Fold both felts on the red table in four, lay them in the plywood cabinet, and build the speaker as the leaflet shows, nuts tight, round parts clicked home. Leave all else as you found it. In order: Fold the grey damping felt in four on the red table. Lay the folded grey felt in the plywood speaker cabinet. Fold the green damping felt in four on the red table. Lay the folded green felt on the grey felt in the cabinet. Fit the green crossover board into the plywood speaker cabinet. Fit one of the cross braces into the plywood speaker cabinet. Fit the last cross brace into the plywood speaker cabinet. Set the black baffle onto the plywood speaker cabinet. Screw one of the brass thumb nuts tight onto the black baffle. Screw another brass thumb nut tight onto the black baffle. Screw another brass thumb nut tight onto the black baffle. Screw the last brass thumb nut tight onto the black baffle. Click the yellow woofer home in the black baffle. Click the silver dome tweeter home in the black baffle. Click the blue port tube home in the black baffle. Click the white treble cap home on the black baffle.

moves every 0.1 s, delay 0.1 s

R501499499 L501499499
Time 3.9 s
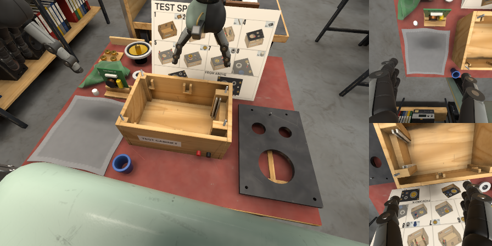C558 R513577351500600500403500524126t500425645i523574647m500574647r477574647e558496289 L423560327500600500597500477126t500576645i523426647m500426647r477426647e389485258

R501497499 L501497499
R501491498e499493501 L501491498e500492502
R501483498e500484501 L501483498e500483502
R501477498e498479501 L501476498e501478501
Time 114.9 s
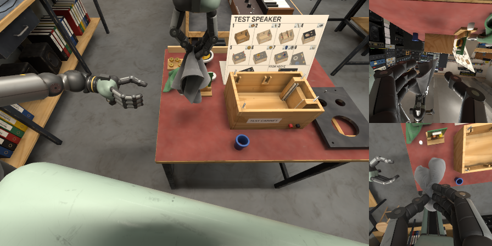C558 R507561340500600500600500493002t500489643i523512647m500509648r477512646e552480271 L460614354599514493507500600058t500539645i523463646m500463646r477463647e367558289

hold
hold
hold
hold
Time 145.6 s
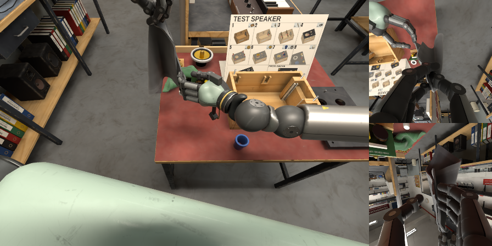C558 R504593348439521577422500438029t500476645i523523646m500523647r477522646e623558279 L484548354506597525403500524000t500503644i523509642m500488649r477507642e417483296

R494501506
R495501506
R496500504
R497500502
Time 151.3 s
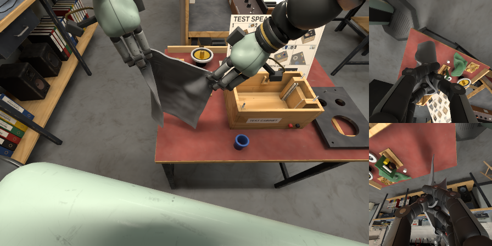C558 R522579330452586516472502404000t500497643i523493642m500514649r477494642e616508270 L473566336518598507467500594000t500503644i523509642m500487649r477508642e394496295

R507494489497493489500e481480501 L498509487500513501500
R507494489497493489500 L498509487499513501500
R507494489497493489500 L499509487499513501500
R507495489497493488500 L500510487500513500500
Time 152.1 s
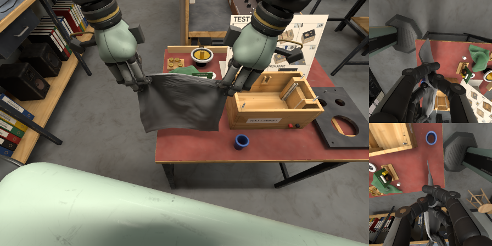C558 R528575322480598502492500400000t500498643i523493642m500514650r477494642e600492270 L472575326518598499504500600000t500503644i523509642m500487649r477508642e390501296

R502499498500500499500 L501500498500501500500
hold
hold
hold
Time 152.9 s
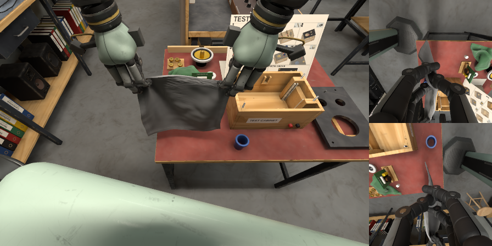C558 R529575321483598501494500400000t500498642i523493642m500514650r477494642e599491269 L472575325517598499506500600000t500503644i523509642m500487649r477507642e390502296

hold
hold
hold
hold
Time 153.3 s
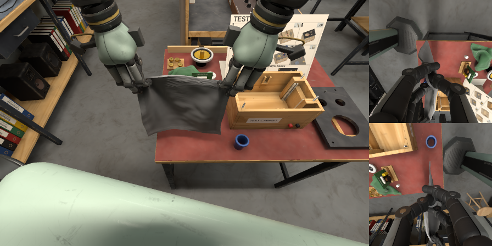C558 R529575321483598501494500400000t500498642i523493642m500514650r477494642e599491269 L472575325517598499506500600000t500503644i523509642m500487649r477507642e390502297

hold
hold
hold
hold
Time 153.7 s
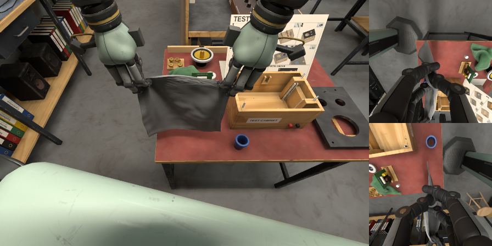C558 R529575321483598501494500400000t500498642i523493642m500514650r477494642e599491269 L472575325517598499506500600000t500503644i523509642m500487649r477507642e390502296

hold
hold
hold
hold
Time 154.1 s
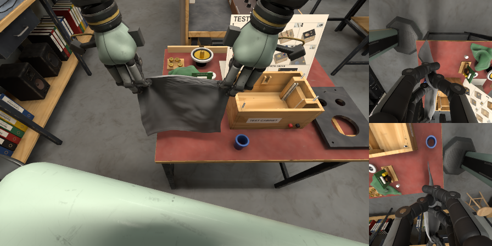C558 R529575321483598501494500400000t500498642i523493642m500514650r477494642e599491269 L472575325517598499506500600000t500503644i523509642m500487649r477507642e390502296

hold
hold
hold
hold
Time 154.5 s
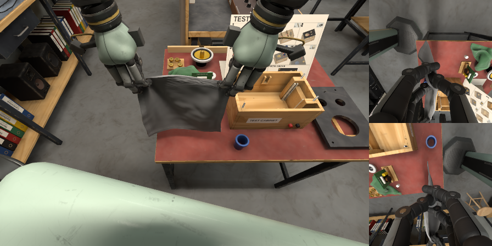C558 R529575321483598501494500400000t500498642i523493642m500514650r477494642e599491269 L472575325517598499506500600000t500503644i523509642m500487649r477507642e390502296

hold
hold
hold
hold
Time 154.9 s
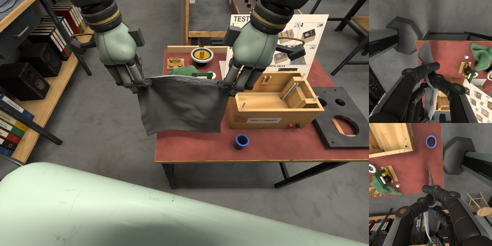C558 R529575321483598501494500400000t500498642i523493642m500514650r477494642e599491269 L472575325517598499506500600000t500503644i523509642m500487649r477507642e390502296

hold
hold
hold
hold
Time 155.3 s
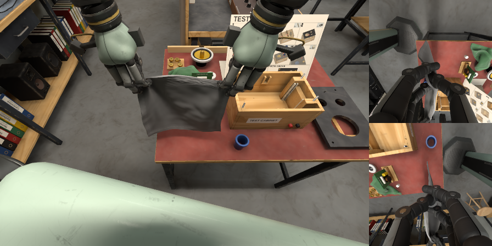C558 R529575321483598501494500400000t500498642i523493642m500514650r477494642e599491269 L472575325517598499506500600000t500503644i523509642m500487649r477507642e390502296

R501504494500500498500 L499503494500500502500
R501509489500500496500 L498508488500500504500
R502514485500500494500 L497513485500500506500
R502518484499500493500 L496516484501500507500
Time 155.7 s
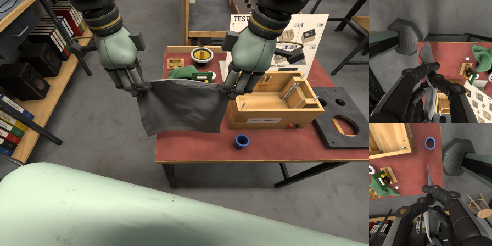C558 R529577319486599501494500400000t500498642i523493642m500514650r477494642e598491270 L472577323514599499506500600000t500503644i523509642m500487649r477507642e391501297

R502519488499500492500 L497517487501500508500
R502518493499500492500 L498516492500500508500
R502517498498500494500 L499516498498500506500
R502516504496501497500e486503513 L499515504496499504500
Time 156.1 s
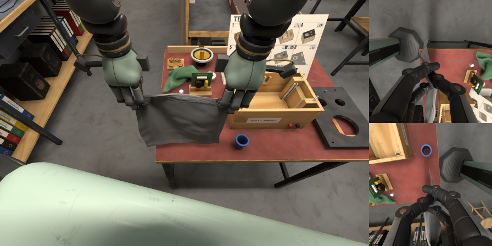C558 R529585315497600500494500400000t500498642i523493642m500514650r477494642e593490274 L470584318503600500507500600000t500503644i523509642m500487649r477506643e397499300

R502515512495501499500 L500514511495499502500
R503514518494500500500 L500514517494500501500e512504513
R503514520493500500500 L500514521493500501500
R504513521494500500500 L500513521494500501500
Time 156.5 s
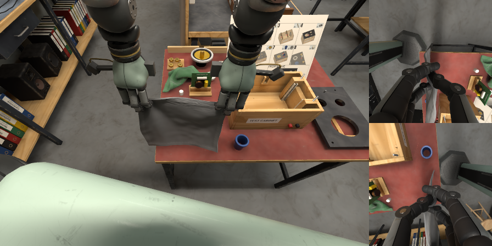C558 R529592319499600493494493400000t500498642i523493642m500514650r477494642e587493280 L471591323500600492506508599000t500503644i523509642m500487649r477506643e402500306

R504513519 L500513518
R503514516 L500513516
R503514514 L500513514501499500500
R503514514502501499500 L500514514502499500500
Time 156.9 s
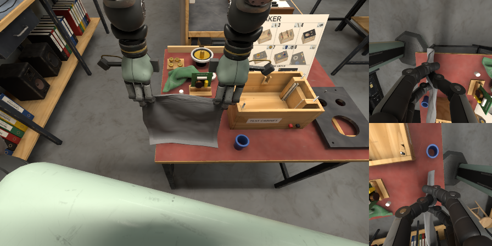C558 R530598327499599487494487401000t500498642i523493642m500514650r477494642e582497285 L471597331499599486507514599000t500503644i523509642m500487649r477506643e407503311

R503514514 L500514514502500500500
R503514514502500500500 L500514514502500500500
R503513513502500500500 L500513513502499500500
R503513513502500500500 L500513513503499500500
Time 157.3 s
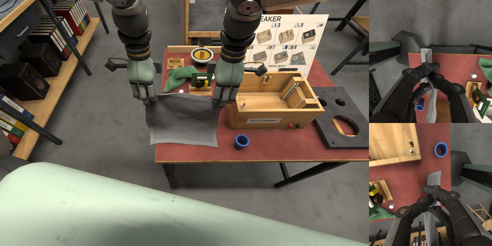C558 R530604334499599489494489401000t500498642i523493642m500514650r477494642e580501290 L472603338499599489507511599000t500503644i523509642m500487649r477506643e409506315

R503514512503500500500 L500513513503500500500
R503513512504501500500 L500513512504500500500e502515510
R503513513505501499500 L500513513505500500500
R503512514505500499500 L500512513505500500500
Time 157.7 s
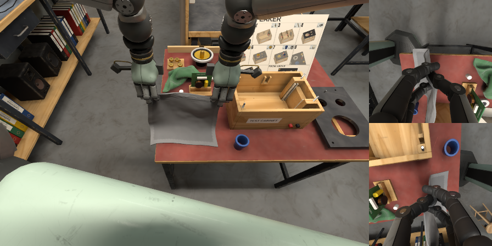C558 R531610340499600493494493400000t500498642i523493642m500514650r477494642e578505293 L472609344500600493507507600000t500503644i523509642m500487649r477506643e410510318

R503512513505500500500 L500512513505500500500
R503513512506501500500 L500512513506499500500
R503512511506501500500 L500512511506499500500e499512506
R503512509506500499500 L500512509506500500500e497517507
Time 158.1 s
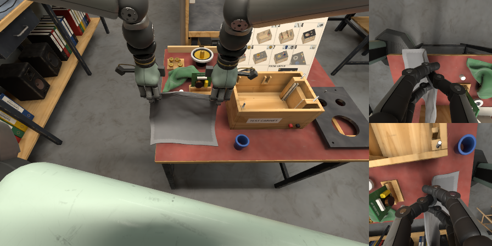C558 R531615346500600500494500400000t500498642i523493642m500514650r477494642e578509295 L472615350500600500506500600000t500503644i523509642m500487649r477506643e411513320

R503512506506500499500 L499512506506500500500
R502512503506500500500e501504502 L499511503506500499500
R502511498508501500500 L499511498508500499500
R502511494511501499500 L499511493511500500500
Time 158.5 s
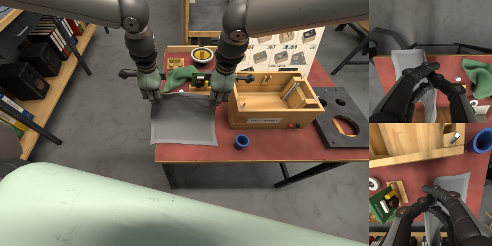C558 R531621349500600508494508401000t500498642i523493642m500514650r477494642e578511296 L473620353501600508507492599000t500503644i523509642m500487649r477506643e410518322

R502511490512500499500 L499511489512499500500e493512502
R502511487512500499500 L499510487512499499500e492517503
R502511485512500499500 L498510485512500499500e495514503
R501511484511500499500 L498511484512500499500
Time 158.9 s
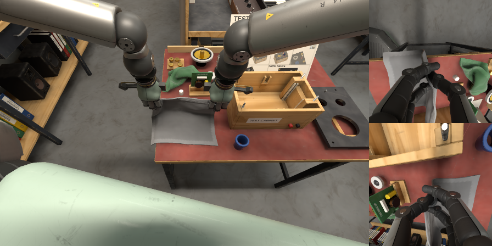C558 R531626347501597525494525403000t500498642i523493642m500514650r477494642e580511295 L472625350501597524506475597000t500503644i523509642m500487649r477506643e407523323

R501511483511501500500 L498511483511500499500
R501511483512501500500 L498510483511500500500
R501512484511500500500 L499510484511499500500
R502511485509500499500 L499511485509499499500
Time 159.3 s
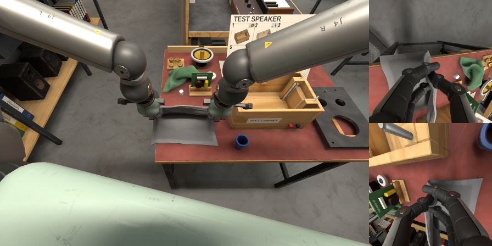C558 R531630340502591541494541409000t500498642i523493642m500514650r477494642e581512296 L472630344503591540506459591000t500503644i523509642m500487649r477506643e409526325

R502511487507501499500 L499510486507500499500
R501511487505501499500 L498510487506500500500
R501511487505500500500 L498511487505500500500
R502511487505500500500 L499511487505500500500e530504510
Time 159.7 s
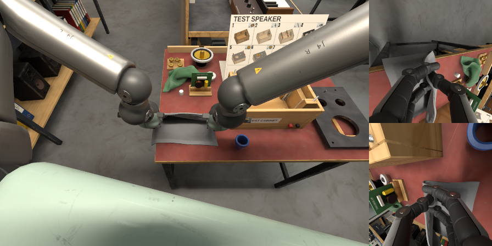C558 R530635335503586550495551414000t500498642i523493642m500514650r477494642e577515299 L472635339503586551505449586000t500503644i523509642m500488649r477506643e417530329

R502512486505500499500e493516508 L499511486505500500500e536503510
R502511486505500499500e496522509 L499510486505500500500
R501511486505501500500e494521509 L498510487504499500500
R501511487504501500500 L498510487504499500500e539522508
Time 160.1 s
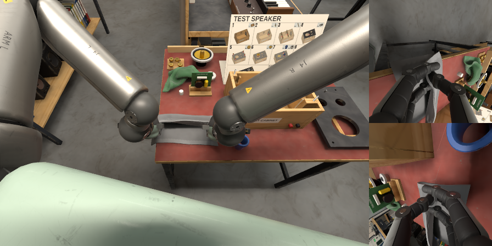C558 R530640330503582557495557418000t500498642i523493642m500514650r477494642e573522302 L471639334504582557505443582000t500503644i523509642m500488649r477506643e432532334

R501509489503500499500 L499509489504500500500e541518505
R501506492503500499500 L499507492503500500500e541507500
R502503495 L499503495e524500499
hold
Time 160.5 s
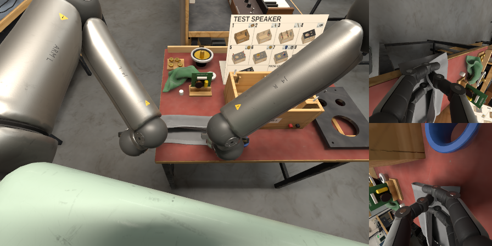C558 R530644326503579561496561421000t500498642i523493642m500514650r477494642e568527305 L471644330504579561505439579000t500503644i523509642m500488649r477506643e450538335

hold
hold
R501500498 L499500498498500500500e478504501
R501499497 L499499498496500501500e458507502
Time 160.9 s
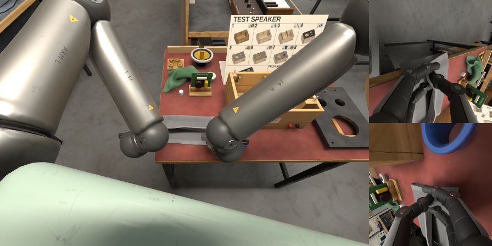C558 R530644326503579561495561421000t500498642i523493642m500514650r477494642e567528305 L471644330504579561505439579000t500503644i523509642m500488649r477506643e452538335

R501498496499501500500 L497498498494499501500e450505499
R501498495 L497497497493499500500
R502499495499500500500 L499497497492500500500e452499493
R503499495499500500500 L500498497492500501500
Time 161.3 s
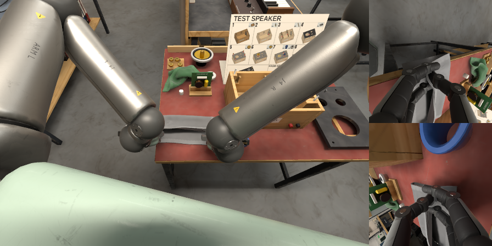C558 R530643325503580561495561421000t500498642i523493642m500514650r477494642e567527305 L471643329503584555505445584000t500503644i523509642m500488649r477506643e435538335

R503499494 L499499496491500501500
R502499494498501500500 L499499496491500500500
R502500494 L499499496492500500500
R502500495498500499500 L499499495492500500500
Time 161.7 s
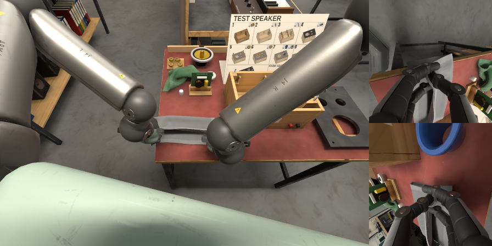C558 R530643323503581559495559419000t500498642i523493642m500514650r477494642e567526305 L471643328502590543506457590000t500503644i523509642m500487649r477506643e420537332

R502501494498500500500 L499500494492500501500
R502502494498500500500 L499501493493500501500
R502503493498500500500 L499502491493499501500
R502503493498501500500 L499503491493499500500
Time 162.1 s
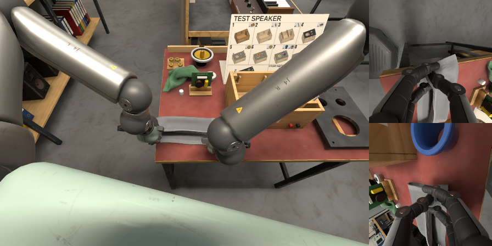C558 R530644321503582557495557418000t500498642i523493642m500514650r477494642e568526305 L471643326502594533506467594000t500503644i523509642m500487649r477506643e415537330

R502502494498501500500 L499503492494500500500
R502502495 L499502494495500501500
R502501497499500500500 L499500496
hold
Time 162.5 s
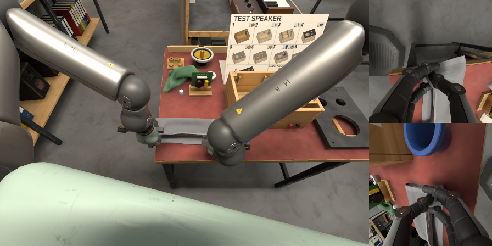C558 R530645319503584555495555417000t500498642i523493642m500514650r477494642e568527305 L471645323501597525506475597000t500503644i523509642m500487649r477506643e413538330

hold
hold
Rt500514492 L499500498
R502500498t500506496i500507502m500485494r500505502 Lt500492494i500493502m500514494r500496501
Rt500491500i500519504m500498496r500518503 L499500498499500500500t500507499i500480504m500501496r500483503
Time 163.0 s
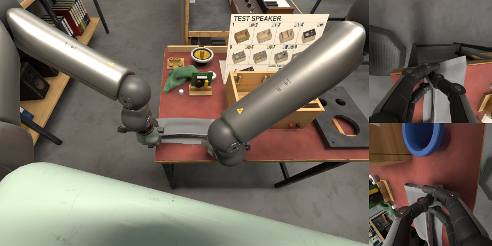C558 R530645319503584554495554416000t500498642i523493642m500514650r477494643e569527305 L471645322501597524506476597000t500503644i523509642m500487649r477506643e412538330

R502500497499501500500t500480503i500524504m500506497r500524504 L499500497498500500500t500518501i500478503m500493497r500477503
R501499496t500479503i500521503m500508498r500523503 L499500497t500520502i500477503m500491498r500476503
R500499496499500500500t500483502m500508499r500515501 L500500497499500500500t500517502
R500499496499500500500t500492501m500504500r500506501 L501499496498500500500t500508501r500493501
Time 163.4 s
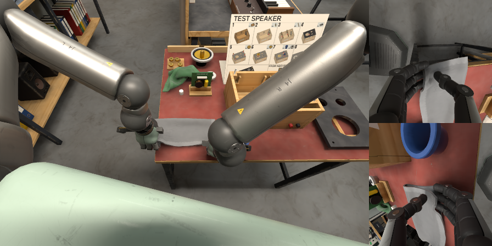C558 R530645318503585553495553416020t500481645i523517646m500519647r477518647e569527305 L470645322501598522506478597019t500518644i523485646m500481647r477482646e411538329

R500499496498500500500t500498500r500501500 L501499496498500500500m500499500
R500498494496500500500 L500498495497500500500
R500497493495500501500i500501500 L500497493496500501500i500499500r500501500
R500496492495500501500 L500496492496500501500t500499500
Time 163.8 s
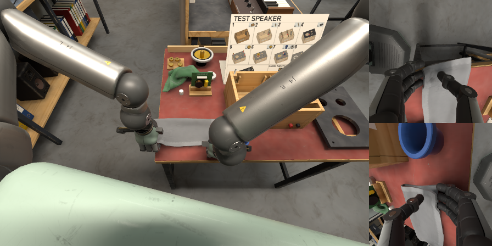C558 R530645316503587549495550413027t500477645i523521647m500521647r477522647e570526304 L470645320501598518506482598027t500523645i523479647m500479647r477478647e410538329

R500495493495500500500 L500496493497500500500
R500494495494500500500 L499495495497500500500e496494498
R500493497493500500500 L498493498496500500500
R500491500492500501500 L497491501496500501500
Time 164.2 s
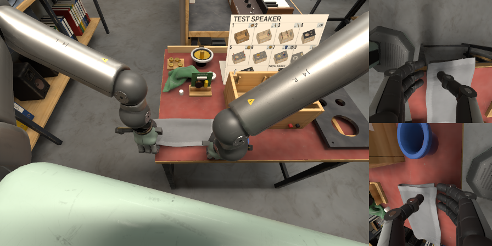C558 R530643314503591542494542409027t500477645i523521647m500521647r477521647e574525303 L470644318501599513507487599026t500523645i523479647m500479647r477479647e409537328

R499488504491500501500 L495489502496500501500
R497484506490500501500 L494484505496499500500
R496481508490500501500e512484489 L492481507496500500500
R495478510490500500500e509485490 L490479509496500500500
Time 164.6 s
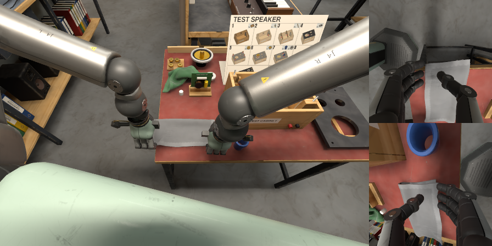C558 R528638315502596529494529404027t500477645i523521647m500521647r477521647e581520300 L467638319501600506506494600026t500523645i523479647m500479647r477479647e404534325

R494476511490500500500e507488492 L489477510496500501500
R496480510492500501500e505491494 L491480509496500501500
R497485508494500501500 L494485507
R499492504 L497492503
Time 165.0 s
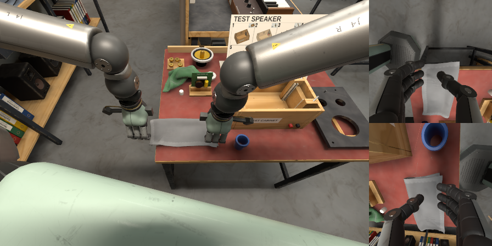C558 R527629320501599516494516401027t500477645i523521647m500521647r477521647e584514296 L463629324500600500506500600026t500523645i523479647m500479647r477479647e396529319

R500497501499500500500
L501499499
hold
L501499499
hold
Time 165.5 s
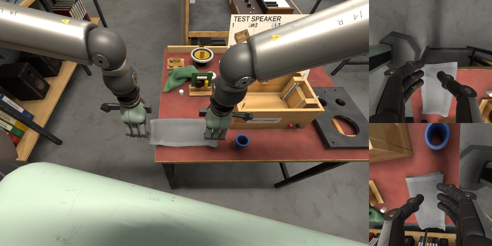C558 R526627321501599514494514401027t500477645i523521647m500521647r477521647e584513295 L462628324500600500506500600026t500523645i523479647m500479647r477479647e395529318

R501500498 L501499499
L502499499
hold
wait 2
R501499499500503500500t500497500i500503500m500503500r500503500 L499498499
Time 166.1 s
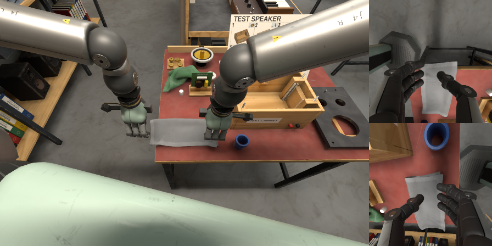C558 R526628321501599514494514401027t500477645i523521647m500521647r477521647e584513295 L462628324500600500506500600026t500523645i523479647m500479647r477479647e396528318

R500499500499508501500t500493500i500507500m500507500r500507500 L498497500
R499500501499512501500t500492500i500508500m500508500r500508500 L496496502
R499500502499516501500 L495495503
R499500503498517501500 L494495503
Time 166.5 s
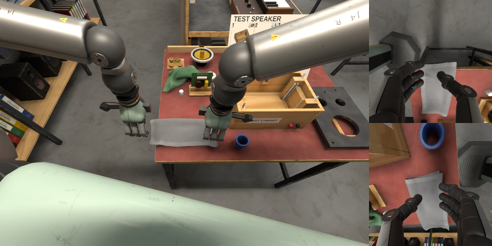C558 R526628321501599512483512402037t500472645i523527647m500527647r477527647e584514296 L461627325500600500506500600026t500523645i523479647m500479647r477479647e394528317

R499501502498517502500 L494495503
R499501502498517502500 L493494503
R499501502499517501500 L493494503
R499501503499517501500e496504503 L494494504
